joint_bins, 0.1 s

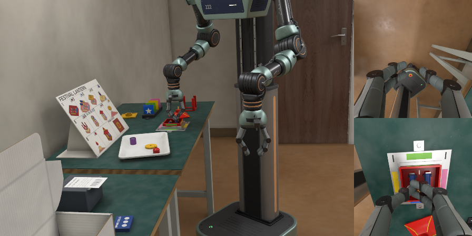R joints -38 9 109 7 -70 59, 186 -275 51, 0 0 -100, 56 -83 0, 0, tips 0 -4 144, 12 2 146, -12 2 145. L joints 10 20 72 20 -83 126, 461 394 94, 1 0 -100, 68 -74 0, 26, tips 0 22 146, 12 -20 146, -12 -20 146. Torso joints 917. Base. Camera 1536 1177 583, -66 -71 -26, -72 70 -7

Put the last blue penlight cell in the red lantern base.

129 128 126 128 129 128 0 128 124 130 128 131 129 128 131 129 128 128 128 128 128 128 53 128 128 128 128 128 128 128 128 128 128 128 128 128
